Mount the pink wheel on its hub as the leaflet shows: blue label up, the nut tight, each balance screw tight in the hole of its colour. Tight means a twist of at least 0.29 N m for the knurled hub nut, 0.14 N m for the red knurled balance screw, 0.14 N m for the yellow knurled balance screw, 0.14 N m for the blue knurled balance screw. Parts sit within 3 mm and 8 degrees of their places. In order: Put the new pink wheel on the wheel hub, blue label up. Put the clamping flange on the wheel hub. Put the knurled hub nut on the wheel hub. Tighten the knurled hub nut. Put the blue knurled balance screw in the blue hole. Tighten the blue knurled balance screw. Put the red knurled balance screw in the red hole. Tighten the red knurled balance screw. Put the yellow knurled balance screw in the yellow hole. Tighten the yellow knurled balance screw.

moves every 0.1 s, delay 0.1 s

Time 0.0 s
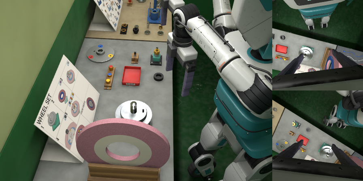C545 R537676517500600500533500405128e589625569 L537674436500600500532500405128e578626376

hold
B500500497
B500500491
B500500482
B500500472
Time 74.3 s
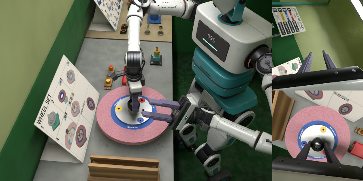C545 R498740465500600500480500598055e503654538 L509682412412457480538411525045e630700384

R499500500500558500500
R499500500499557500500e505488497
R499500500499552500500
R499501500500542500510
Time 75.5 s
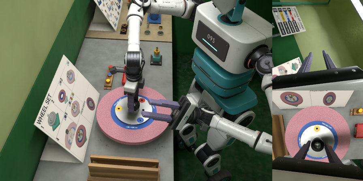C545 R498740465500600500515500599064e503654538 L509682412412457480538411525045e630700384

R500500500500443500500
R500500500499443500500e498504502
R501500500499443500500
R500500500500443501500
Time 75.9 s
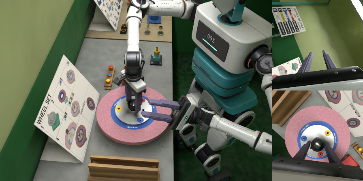C545 R498740465500600500435501576064e502657539 L509682412412457480538411525045e630700384

R500500500500444501500
R500500500500444500500
R500500500500443500500
R500500500500443500500
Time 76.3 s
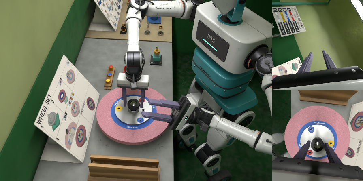C545 R498740465500600499400500501064e501660540 L509682412412457480538411525045e630700384

R500500500500444500500
R500500500500444500500
R500500500500443501500e500501498
R500500500500443501500
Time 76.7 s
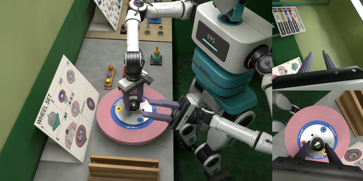C545 R498740465500600499433500425064e500663540 L509682412412457480538411525045e630700384

R501500499500443500500
R500500500500444500500
R500500500500444500500
R500500500500443501500
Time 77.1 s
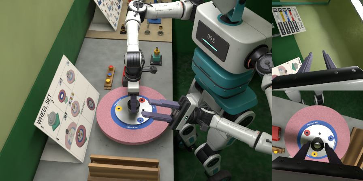C545 R498740465500600499502499400064e500664540 L509682412412457480538411525045e630700384

R500500500500443501500
R500500500501446501460
R500500500501457500460
R500500500500470500460
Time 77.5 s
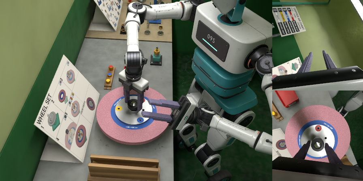C545 R498740465500600499577499436064e500666540 L509682412412457480538411525045e630700384

R500500500500484500500
hold
R499500500500500500490
R499500500500500500490
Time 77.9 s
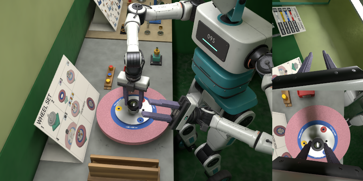C545 R498740465500600500595499469055e500667540 L509682412412457480538411525045e630700384

R499500500500500500490
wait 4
R499500500500519500500e501494500
R499500500500539500500
R499500500500551500500
R500500500500557500500
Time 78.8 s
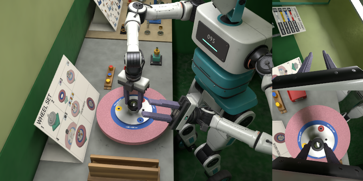C545 R498740465500600500583499444055e500665540 L509682412412457480538411525045e630701384

R500500500500559500500
R500500500500559500500
R500500500500559500500
R500500500500560499500
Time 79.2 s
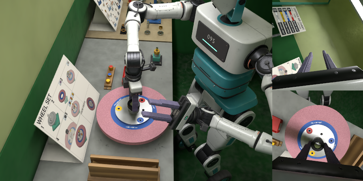C545 R498740465500600500511500401055e500664540 L509682412412457480538411525045e630701384

R500500500500560499500
R500500500500560500500e501493500
R500500499500559500500
R500500499500559500500
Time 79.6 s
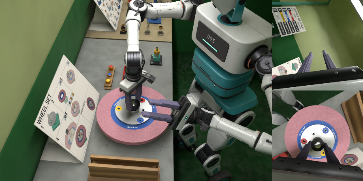C545 R498740465500600500429500430055e500662540 L509682412412457480538411525045e630700384

R499500499500560499500
R499500499500560499500e502493499
R499500499499559499500
R499500499499559500500
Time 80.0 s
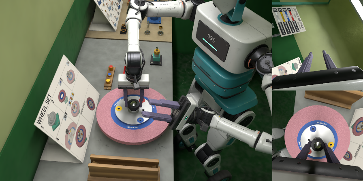C545 R498740465500600500401500511055e501659539 L509682412412457480538411525045e630700384

R499500499499560500500
R499500499499560500500
R499500499499560500500e503490499
R499500499499559500500
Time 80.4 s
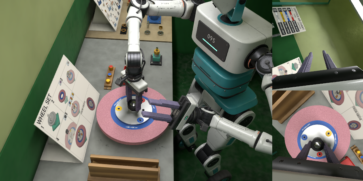C545 R498740465500600500447500585055e502657538 L509682412412457480538411525045e630700384

R499500499499559500500
R498500500499560500500
R498500500499560500500
R498500500499559500500
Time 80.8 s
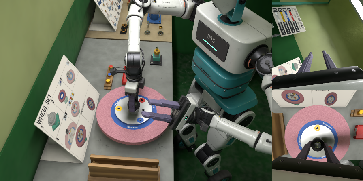C545 R498740465500600500533500595055e503653537 L509682412412457480538411525045e630700384

R499500500499553500500e505487498
R499500500500542500510
R499500500500511501509
R499500500500479501500
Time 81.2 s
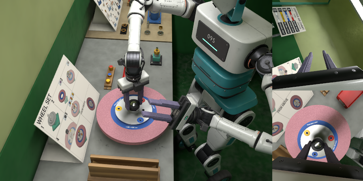C545 R498740465501600500589500545055e505649536 L509682412412457480538411525045e630700384

R500500501500457500500
R500500501500447500500
R500500500500444500500
R500500500500443501500
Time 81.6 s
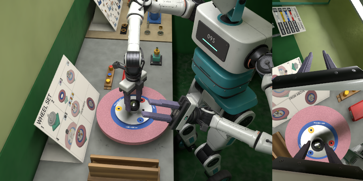C545 R498740465500600499555500584064e504652537 L509682412412457480538411525045e630700384

R500500500500443501500
R500500500500444500500
R500501500500444500500
R500500500500443501500
